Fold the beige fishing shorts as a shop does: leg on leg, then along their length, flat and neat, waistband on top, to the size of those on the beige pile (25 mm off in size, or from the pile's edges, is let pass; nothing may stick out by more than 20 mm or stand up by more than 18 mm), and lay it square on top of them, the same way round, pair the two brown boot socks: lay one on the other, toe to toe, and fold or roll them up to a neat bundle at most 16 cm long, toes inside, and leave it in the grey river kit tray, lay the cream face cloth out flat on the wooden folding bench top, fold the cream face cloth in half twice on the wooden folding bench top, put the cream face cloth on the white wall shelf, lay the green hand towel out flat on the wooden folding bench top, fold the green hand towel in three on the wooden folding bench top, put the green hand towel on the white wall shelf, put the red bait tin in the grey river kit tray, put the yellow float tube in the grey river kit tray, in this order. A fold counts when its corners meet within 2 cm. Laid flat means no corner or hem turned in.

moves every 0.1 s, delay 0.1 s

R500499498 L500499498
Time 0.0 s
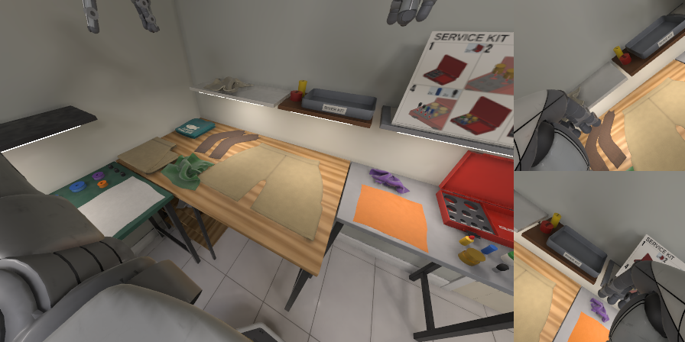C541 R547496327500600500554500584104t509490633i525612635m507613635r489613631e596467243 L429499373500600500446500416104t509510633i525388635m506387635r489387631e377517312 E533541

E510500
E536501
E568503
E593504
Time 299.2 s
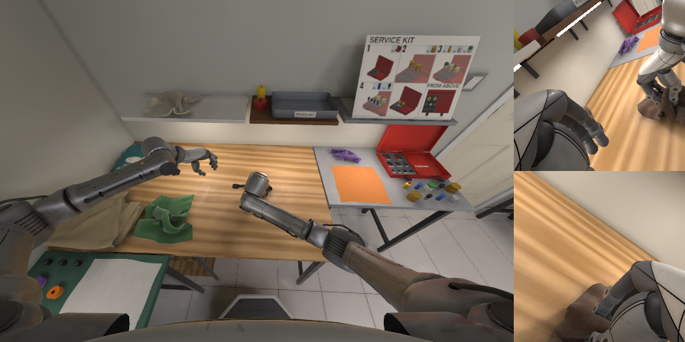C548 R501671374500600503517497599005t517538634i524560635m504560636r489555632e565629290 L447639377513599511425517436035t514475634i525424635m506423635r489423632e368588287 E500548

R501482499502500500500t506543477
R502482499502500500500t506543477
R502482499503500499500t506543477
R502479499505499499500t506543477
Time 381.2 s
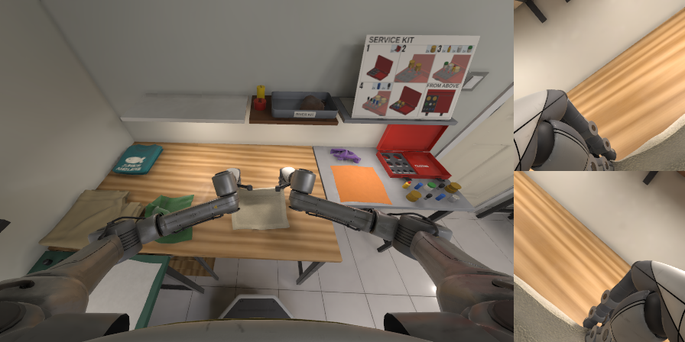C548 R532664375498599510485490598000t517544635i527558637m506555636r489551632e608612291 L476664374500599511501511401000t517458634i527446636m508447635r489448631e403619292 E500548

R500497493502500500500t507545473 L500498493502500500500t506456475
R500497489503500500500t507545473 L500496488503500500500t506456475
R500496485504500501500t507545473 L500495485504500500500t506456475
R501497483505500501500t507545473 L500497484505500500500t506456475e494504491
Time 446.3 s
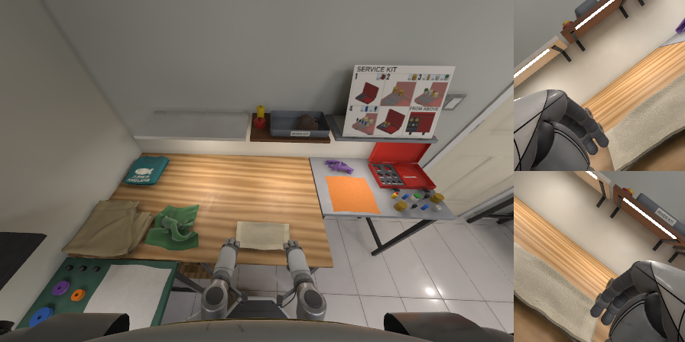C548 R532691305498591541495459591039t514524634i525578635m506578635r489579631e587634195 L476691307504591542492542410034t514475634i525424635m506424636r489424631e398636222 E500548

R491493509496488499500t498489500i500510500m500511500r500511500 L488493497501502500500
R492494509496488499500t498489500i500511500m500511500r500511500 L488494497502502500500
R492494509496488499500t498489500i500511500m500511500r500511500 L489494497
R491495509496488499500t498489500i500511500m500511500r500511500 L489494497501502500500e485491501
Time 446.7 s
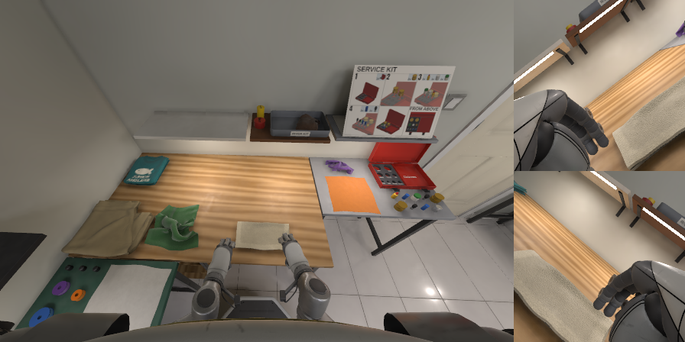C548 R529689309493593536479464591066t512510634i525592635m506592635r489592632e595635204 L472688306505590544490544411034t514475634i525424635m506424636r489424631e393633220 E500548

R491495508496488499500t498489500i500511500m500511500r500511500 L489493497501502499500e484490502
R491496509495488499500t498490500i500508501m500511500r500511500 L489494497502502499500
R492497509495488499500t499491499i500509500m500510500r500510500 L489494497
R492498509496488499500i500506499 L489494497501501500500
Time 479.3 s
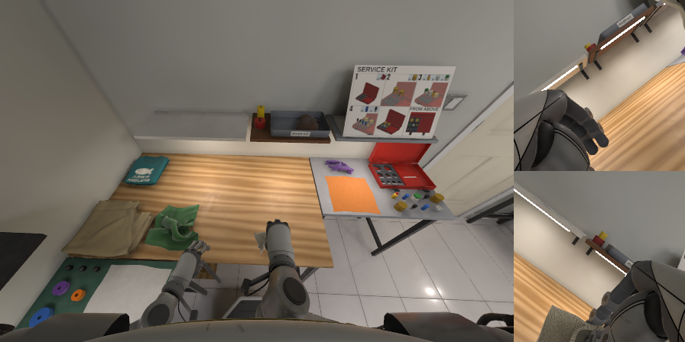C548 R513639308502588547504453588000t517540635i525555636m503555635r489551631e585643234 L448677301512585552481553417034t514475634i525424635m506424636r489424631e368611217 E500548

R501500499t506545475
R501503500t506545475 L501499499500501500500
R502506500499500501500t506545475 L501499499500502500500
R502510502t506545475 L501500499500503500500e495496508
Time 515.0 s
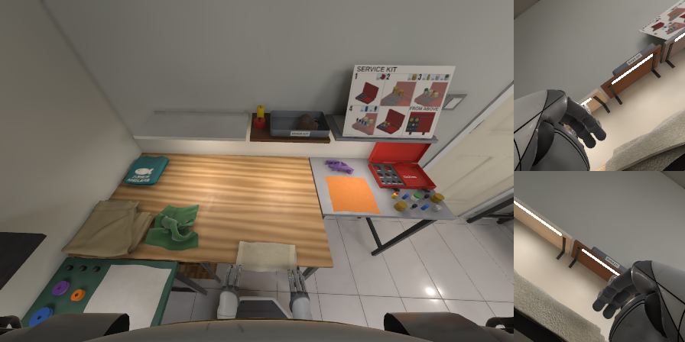C548 R536706285497550586499414550056t513515634i525587635m507587635r489587631e594640226 L480703289508550586496587450055t513485634i525413635m506414635r489413631e412642231 E500548

R506505500 L500501502502500500500
R504504500501501500500 L499501501502500500500
R502502499501501500500
L500500500
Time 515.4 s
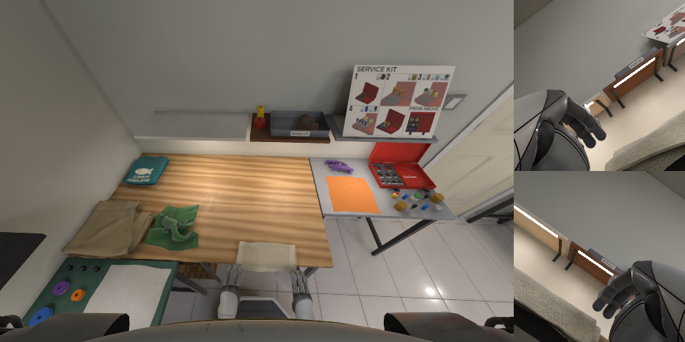C548 R539708285498547588499412547056t513515634i525587635m507587635r489587631e593640226 L479703290508547588496588453055t513485634i525413635m506414635r489413631e414643231 E500548

hold
R500499500
hold
L500499501
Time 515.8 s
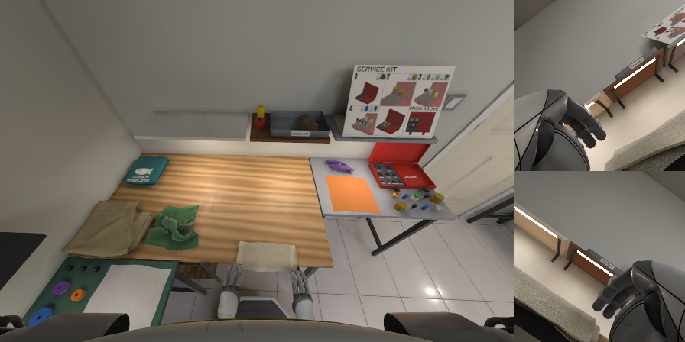C548 R539708285498547588499412547056t513515634i525587635m507587635r489587631e592640226 L480704290508547588496588453055t513485634i525413635m506414635r489413631e414643231 E500548

L501499502
L502498504
L502498505
L502498506
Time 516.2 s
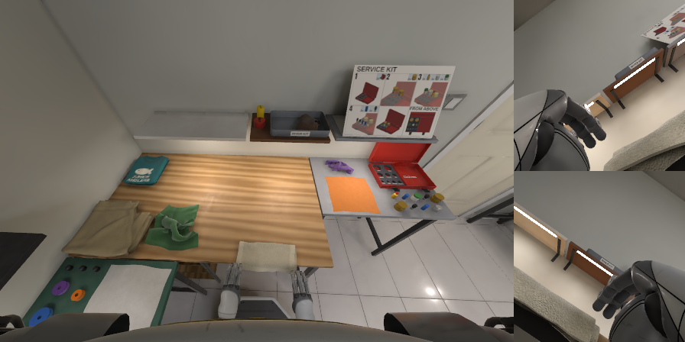C548 R539708285498547588499412547056t513515634i525587635m507587635r489587631e592640226 L480703291508547588496588453055t513485634i525413635m506414635r489413631e414643232 E500548

L502499506
L502499506
L501500506
L501500506
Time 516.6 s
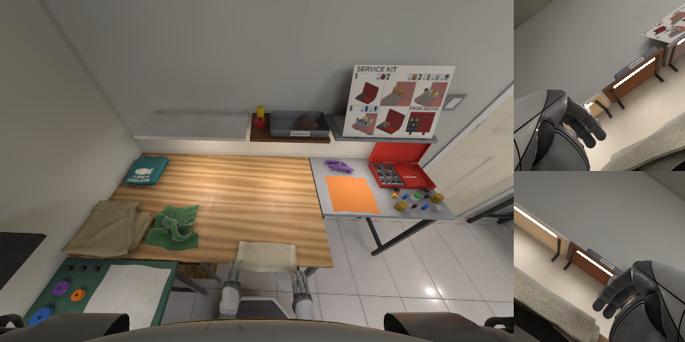C548 R539708285498547588499412547056t513515634i525587635m507587635r489587631e592640226 L481703294508547588496588453055t513485634i525413635m506414635r489413631e414643233 E500548

L500500507
L500500507
L500501507
L501501506
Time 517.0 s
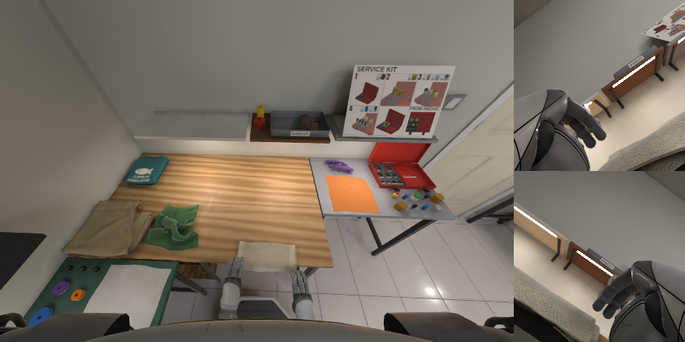C548 R539708285498547588499412547056t513515634i525587635m507587635r489587631e592640226 L481703297508547588496588453055t513485634i525413635m506414635r489413631e415643235 E500548

L501500504
hold
L500497500
L500494499
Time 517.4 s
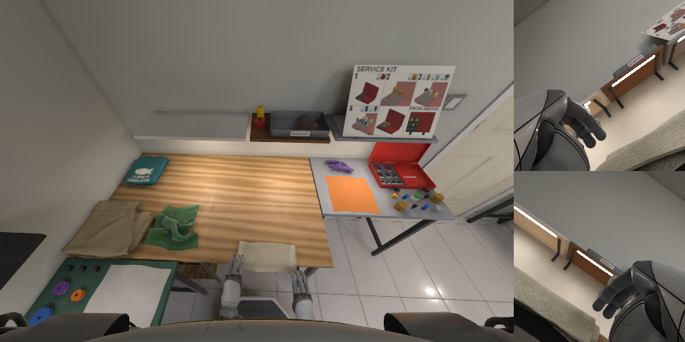C548 R539708285498547588499412547056t513515634i525587635m507587635r489587631e592640226 L482703299508547588496588453055t513485634i525413635m506414635r489413631e415643236 E500548

L499492499
L499493499
L500494500
hold
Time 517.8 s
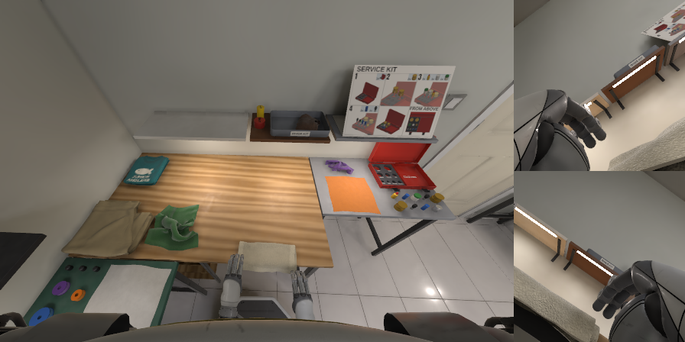C548 R539708285498547588499412547056t513515634i525587635m507587635r489587631e592640226 L481701299508547588496588453055t513485634i525413635m506414635r489413631e413643236 E500548

hold
hold
L500500499t500498500i500501500m500501500r500501500
L500501498t501495500i500504500m500505500r500505500
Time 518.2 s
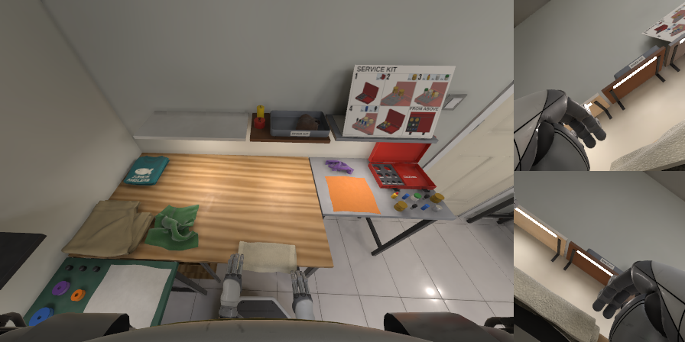C548 R539708285498547588499412547056t513515634i525587635m507587635r489587631e592640226 L482700299508547588496588453055t513485634i525413635m506414635r489413631e413643236 E500548

L499502497t501495500i500505500
L499502498t501495500i500505500m500505500r500505500
L500502498t501496500i500505500m500505500r500505500
L500502498i500505500m500505500r500505500
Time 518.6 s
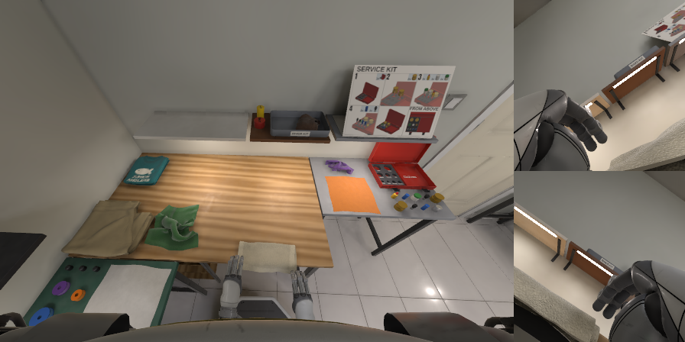C548 R539708285498547588499412547056t513515634i525587635m507587635r489587631e592640226 L481701298508547588496588453044t514480634i525419635m506419635r489418631e413643236 E500548

L499502498t501497500i500505500m500505500r500505500
L499502498t501497500i500505500m500505500r500505500
L500502498t501496500i500505500m500505500r500505500
L500502498t501496500i500505500m500505500r500505500
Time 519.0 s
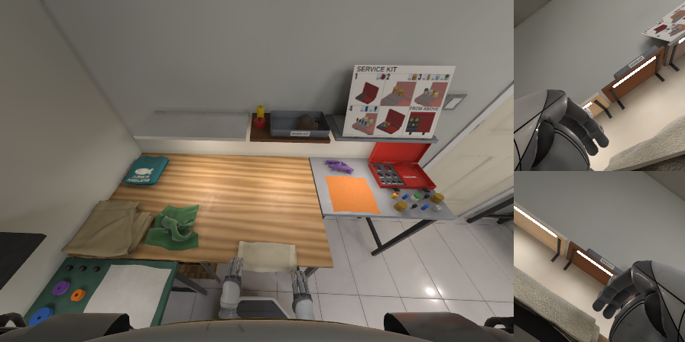C548 R539708285498547588499412547056t513515634i525587635m507587635r489587631e592640226 L481702297508547588496588453034t514476634i525425635m506426635r489425631e414643235 E500548

L500502498t501496500i500505500m500505500r500505500
L500502498t501496500i500505500m500505500r500505500
L500502498t501496500i500505500m500505500r500505500
L499502498t501496500i500505500m500505500r500505500
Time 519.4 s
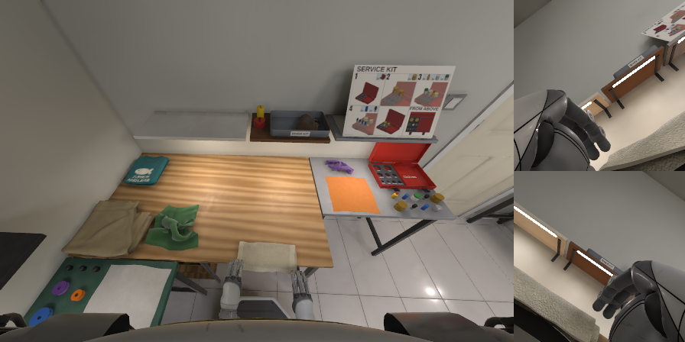C548 R539708285498547588499412547056t513515634i525587635m507587635r489587631e592640226 L481703297508547588496588453023t515471634i525432635m506432635r489431631e415643235 E500548

L499502498t501496500i500505500m500505500r500505500
L500502498t501496500i500505500m500505500r500505500
L500502498t501496500i500505500m500505500r500505500
L499502498t501496500i500505500m500505500r500505500
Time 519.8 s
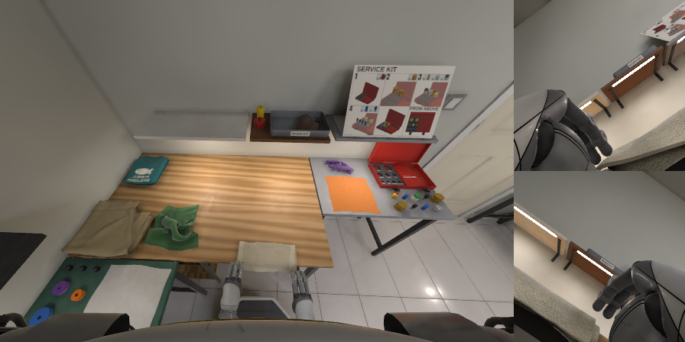C548 R539708285498547588499412547056t513515634i525587635m507587635r489587631e592640226 L481704296508547588496588453012t516467634i525438636m506438635r489438631e416643235 E500548

L499502498t501496501i500505500m500505500r500505500
L500501498t501496501i500506500m500505500r500505500
L500501498t501495500i500507499m500505500r500505500
Lt501493499i500508498m500505499r500505500
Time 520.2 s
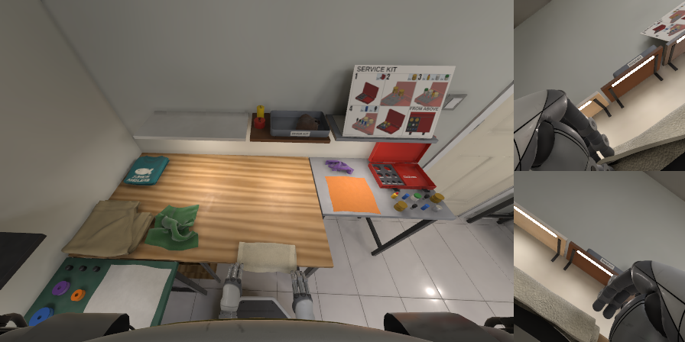C548 R539708285498547588499412547056t513515634i525587635m507587635r489587631e592640226 L481705296508547588496588453003t516463635i525442637m506444636r489444632e416643235 E500548

Lt501492499r500504500
Lt501495499i499503499m500501499
Lt502480493i496510496m500506497
Lt505464483i494520491m499512494
Lt507454474i492527486m499516491
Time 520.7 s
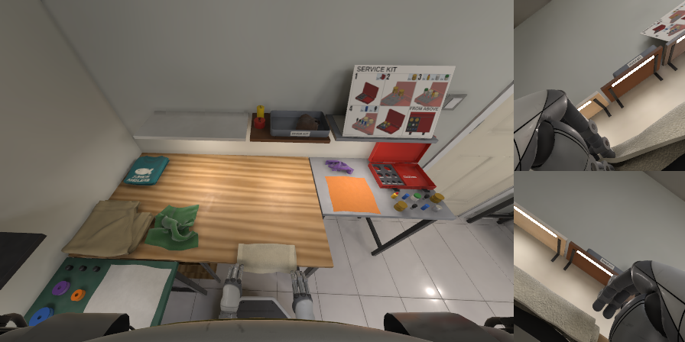C548 R539708285498547588499412547056t513515634i525587635m507587635r489587631e592640226 L481705295508547588496588453000t517460635i525445636m507446636r489449632e416644234 E500548

Lt506455475
Lt506456475m500514492
Lt506457475
Lt506457475
Lt506457475m500514492
L499500501t506457475
Lt506457475
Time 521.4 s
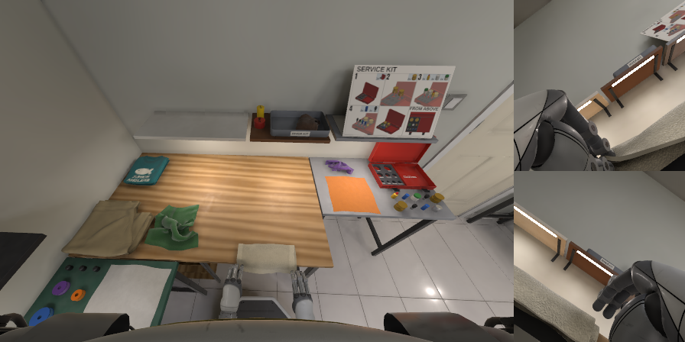C548 R539708285498547588499412547056t513515634i525587635m507587635r489587631e592640226 L481705295508547588496588453000t517458634i526446636m506448635r489449632e416643235 E500548

L500500501t506456475
Lt506456475
Lt506456475
Lt506456475
Lt506456475
Lt506456475
Lt506456475
Lt506456475
Lt506456475
R498499500 L500498501t506456475
R497499500500499500500 L500495501499500500500t506456475
R495499501 L499492501498500500500t506456475
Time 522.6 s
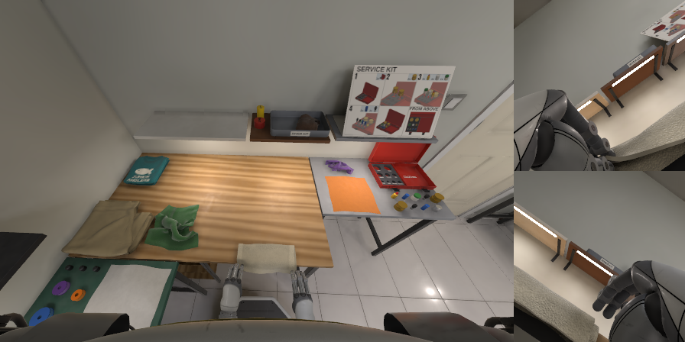C548 R539708285498547588499412547056t513515634i525587635m507587635r489587631e592640226 L481705296508547588496588453000t517458634i526446636m506448635r489449632e416643235 E500548

R494498501500499500500 L499489501497500500500t506457475
R493498501500499500500 L501488501497500500500t506457475
R493498500500498500500 L500488501498500500500t506457475
R494498500 L501488501498500500500t506456475
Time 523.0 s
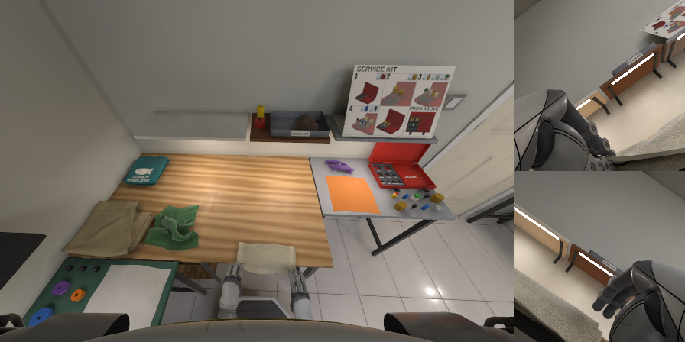C548 R536707285497547588499412547056t513515634i525587635m507587635r489587631e592640227 L481701296507551586496586450000t517458634i526446636m506448635r489449632e411642234 E500548

R495498500500499500500 L501489501498500500500t506456475
R494498500500499500500 L501489501498500500500t506457475
R494498500500498500500 L500489502497500500500t506457475
R495498500 L500489503497500500500t506457475
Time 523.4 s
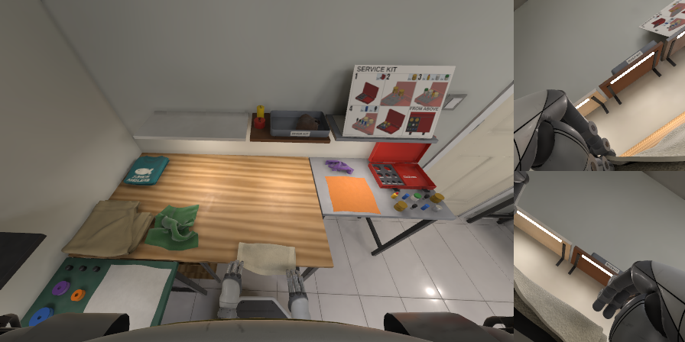C548 R534707286495547588498412547056t513515634i525587635m507587635r489587631e591641227 L481696297507554584496584446000t517458634i526446636m506448636r489449632e408641233 E500548

R495498500 L501489503497500501500t506456475
R495498500500499500500 L501488503497500501500t506456475
R495499500 L501489503497501500500t506457475
R496499500 L502489504498501500500t506457475
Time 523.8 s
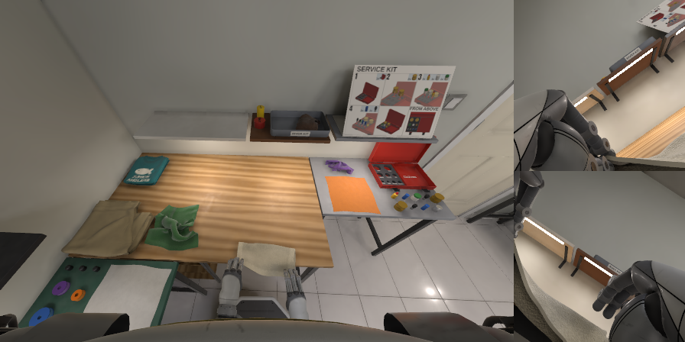C548 R532706286493547588497412547056t513515634i525587635m507587635r489587631e591641228 L482692298506558581495581442000t517458634i526446636m506448636r489449632e404639233 E500548

R496499501500499500500 L502489505498500500500t506457475
R496498501 L501489505497500500500t506457475e495497504
R497498500500499500500 L501490505497500500500t506457475e495497504
R497499500 L502492504497500500500t506457475e497499502
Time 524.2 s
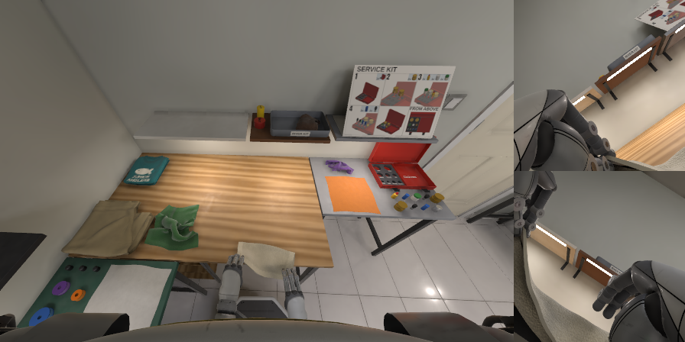C548 R530706286492547588496412547056t513515634i525587635m507587635r489587631e591641229 L482688300507562578495579438000t517458634i526446636m506448636r489449632e401638234 E500548

L501494502t506457475
R499499500 Lt506457475
L500499500t506457475
Lt506457475
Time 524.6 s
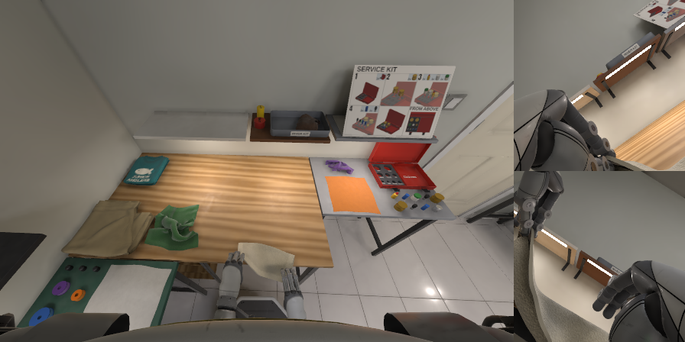C548 R529706286492547588496412547056t513515634i525587635m507587635r489587631e591641229 L483685301507564576495577436000t517458634i526446636m506448636r489449632e400638234 E500548

Lt506457475
Lt506457475
R500498499 Lt506457475
R500494498498499500500 Lt506457475
R499490497496499499500 Lt506457475
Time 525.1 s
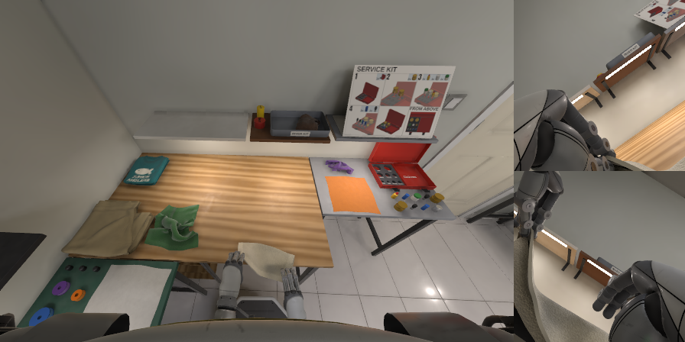C548 R529705286492547588496412547056t513515634i525587635m507587635r489587631e591641229 L483686302507564577495577436000t517458634i526446636m506448636r489449632e400638234 E500548

R500485496495499499500 Lt506457475
R500483496495499500500 Lt506457475
R500483498494498500500 L500499499t506457475
R500485499494498499500 Lt506457475
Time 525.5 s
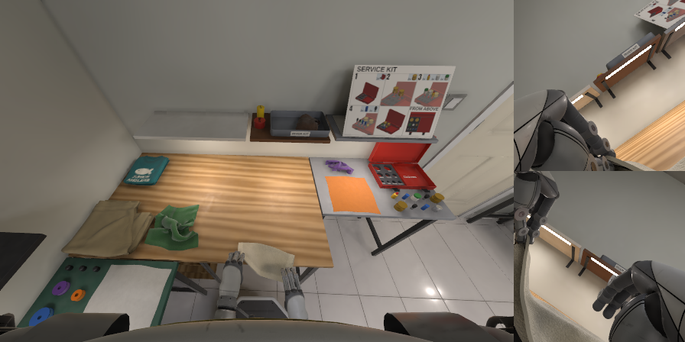C548 R529700285491554584495416553056t513515634i525587635m507587635r489587631e598638227 L483686302507564577495577436000t517458634i526446636m506448636r489449632e400638234 E500548

R500487499494499499500e515492503 Lt506457475
R499490500495499499500e512494503 Lt506457475
R499493502495499499500 L500500499499500500500t506457475
R500494504496499500500 Lt506457475
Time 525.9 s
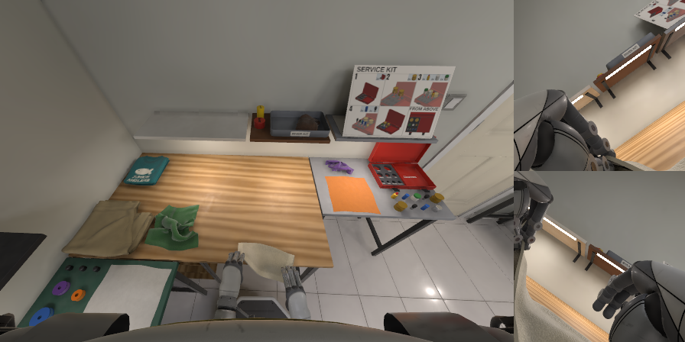C548 R528695285490562578492421561056t513515634i525587635m507587635r489587631e605635228 L483686302507564577495577436000t517458634i526446636m506448636r489449632e400638234 E500548

R500494507496499500500 Lt506457475
R499494511495499499500 Lt506457475
R499495514495499499500 Lt506457475
R500496515495499500500 Lt506457475
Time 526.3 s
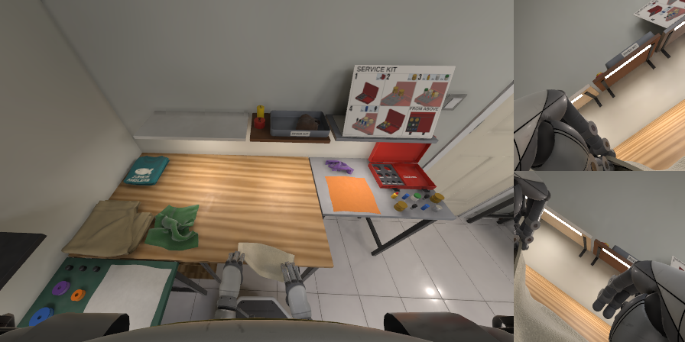C548 R528693289490568573490427567056t513515634i525587635m507587635r489587631e609632230 L483686301507565576495576436000t517458634i526446636m506448636r489449632e400638234 E500548

R500496516496499500500 L500499500t506457475
R500496517496499499500 Lt506457475
R500496518495499499500 Lt506457475
R500496518495499499500 Lt506457475
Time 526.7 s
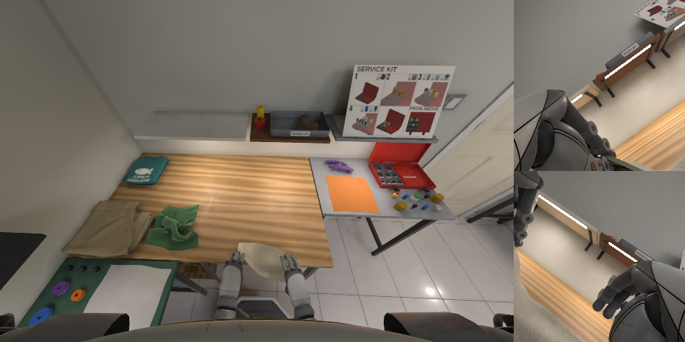C548 R528692295490572568489431571056t513515634i525587635m507587635r489587631e611631232 L483686301507565576495576436000t517458634i526446636m506448636r489449632e400638234 E500548

R500497517495499499500 Lt506457475
R500498515496500500500 Lt506457475
R499498514496500500500 Lt506457475
R499501512496499499500e501499511 Lt506457475
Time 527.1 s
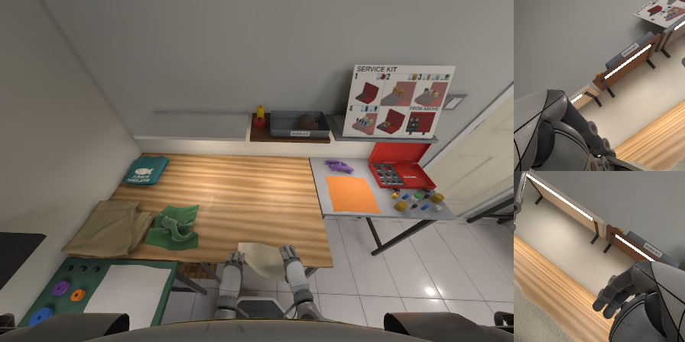C548 R528691302490577563488436576056t513515634i525587635m507587635r489587631e613630236 L483686301507565576495576436000t517458634i526446636m506448636r489449632e400638234 E500548

R499506511497500499500 Lt506457475
R499509510498500500500 Lt506457475
R500511506498500500500 Lt506457475
R500510502 Lt506457475
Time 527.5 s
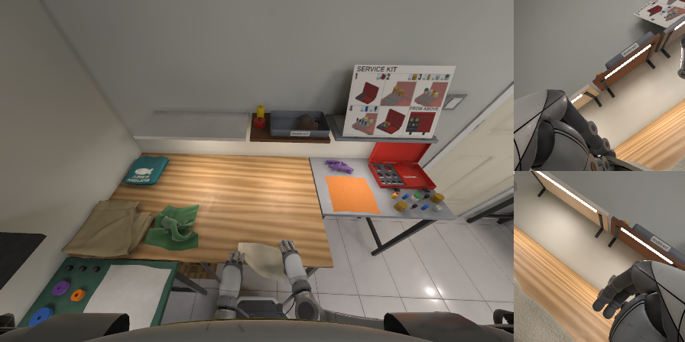C548 R528694307490580559487440579056t513515634i525587635m507587635r489587631e612630240 L483686301507565576495576436000t517458634i526446636m506448636r489449632e400638234 E500548

R499509499 Lt506457475
R499506499 Lt506457475
Lt506457475
Lt506457475
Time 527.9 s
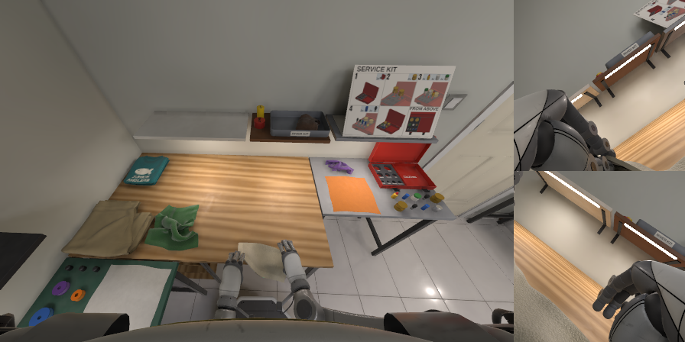C548 R528697308490581558487441580054t513516634i525587635m507587635r489587631e611631240 L483686301507565576495576436000t517458634i526446636m506448636r489449632e400638234 E500548

Rt500498500 Lt506457475
Rt500497500 Lt506457475
Lt506457475
Rt499496500 Lt506457475
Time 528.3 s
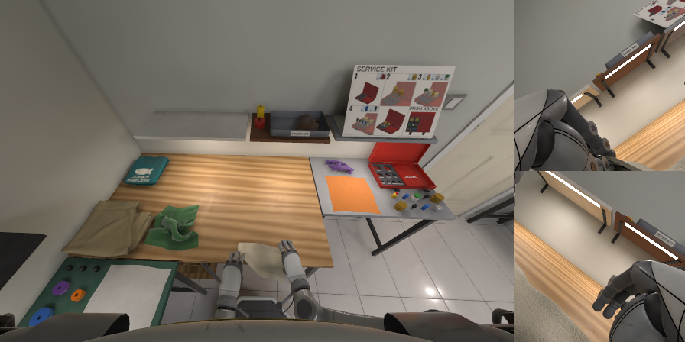C548 R528698308490581558487442580054t513517634i525587635m507587635r489587631e611631240 L483686301507565576495576436000t517458634i526446636m506448636r489449632e400638234 E500548

Lt506457475
Lt506457475
Rt499496500 L499500500t506457475
R501501502t499495500 L499499503t506457475
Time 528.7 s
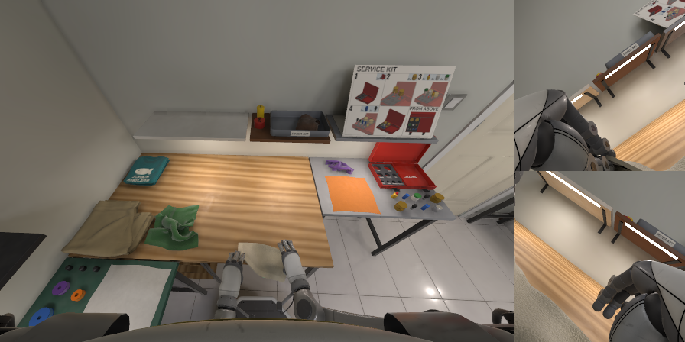C548 R528697308490581558487442580054t513516634i525587635m507587635r489587631e611631240 L483686301507565576495576436000t517458634i526446636m506448636r489449632e400638234 E500548

R501501504500500500500 L500499507499500501500t506457475
R502501507499500499500 L500499511498500501500t506457475
R503501509499500499500 L500499513497500500500t506457475
R503501510499500500500t499496501 L500500514t506457475
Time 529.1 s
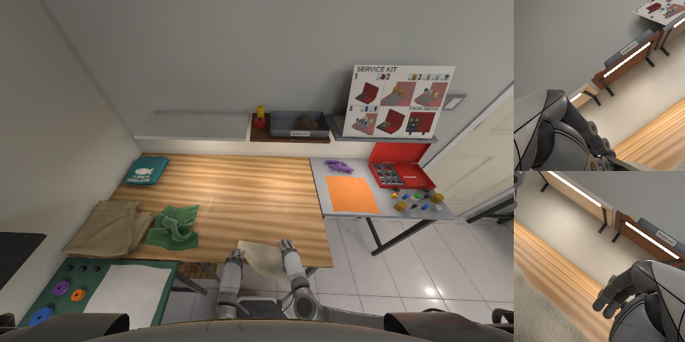C548 R528697310490582557487442581056t513515634i525587635m507587635r489587631e611631241 L483686305506566575494575435000t517457634i526446636m506448636r489449632e400638236 E500548

R503501510499500500500 L500500513498500500500t506457475
R503502510499500500500 L500500512497500500500t506457475
R503502509499500499500 L500500510497500500500t506457475
R502502508499500499500 L500500509497500501500t506457475
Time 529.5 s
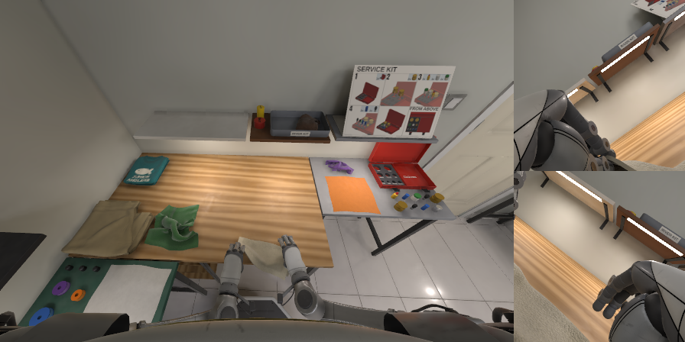C548 R529698313490583555486445582056t513515634i525587635m507587635r489587631e612631243 L483686310506569573495573432000t517457634i526446636m506448636r489449632e400638238 E500548

R502502508499500500500 L500500508498500501500t506457475
R502502508499500500500t499495500 L499500507498500500500t506457475
R502502508e500499508 L499500506497500500500t506457475
R502501507499500500500e500499508 L499501505497500500500t506457475
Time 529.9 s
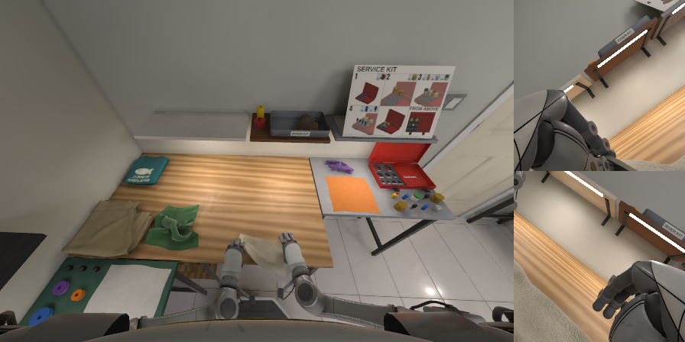C548 R530698316491585552486447584055t513515634i525587635m507587635r489587631e612630245 L483686314506571570494570429000t517457634i526446636m506448636r489449632e400638240 E500548

R502502507 L500501503498500500500t506457475
R502502506499500499500 L500501501t506457475
R502502505 L499501500499500500500t506457475
R502502505 L499502499500500500500t506457475
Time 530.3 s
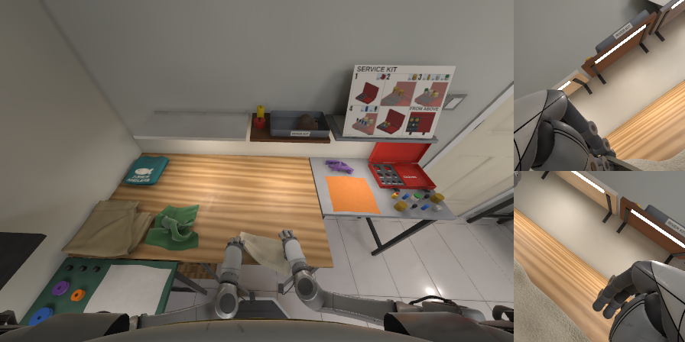C548 R530698319491586550486449585056t513514634i525587635m507587635r489587631e613630247 L483687315506573568494568427000t517457634i526446636m506448636r489449632e400637240 E500548

R502502505 L499503498t506457475
R503502505500500500500 L500503498501500500500t506457475
R503502505 L499503497502500500500t506457475
R502502505t500497500 L499504497t506457475
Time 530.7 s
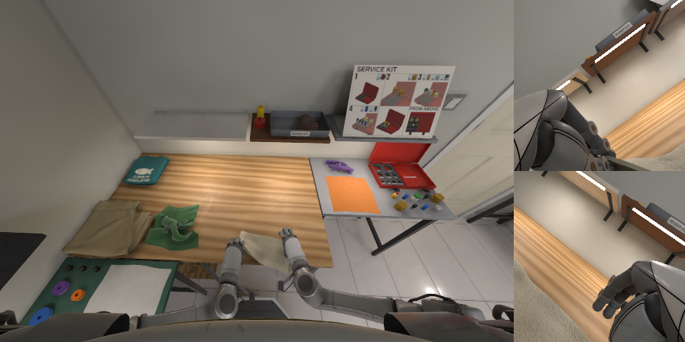C548 R531698320491587549486450586057t513514634i525587635m507587635r489587631e613629248 L482688315506573568494568427000t517457634i526446636m506448636r489449632e400638240 E500548

R502502505 L499505496501500500500t506457475
R502502504500500499500 L500505495501500500500t506457475
R502502504 L499505495502500500500t506457475
R502502504 L499506494t506457475
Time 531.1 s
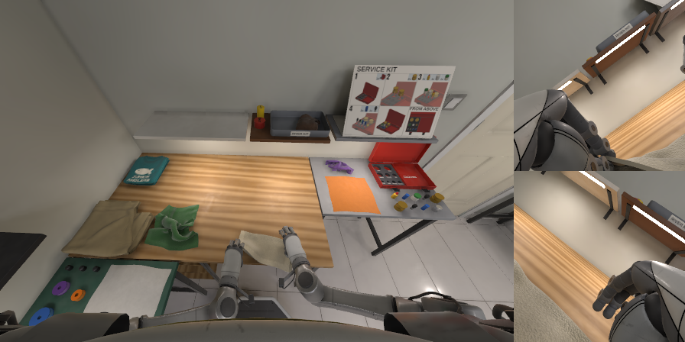C548 R531698322492587548486451586056t513515634i525587635m507587635r489587631e613629249 L482691314506572569494570429000t517457634i526446636m506448636r489449632e401638240 E500548

R502502504 L499506493501500500500t506457475
R502502503500500500500 L499507492501500500500t506457475
R501502503 L499507492501500500500t506457475
R501502503t500498500 L499508491501500500500t506457475
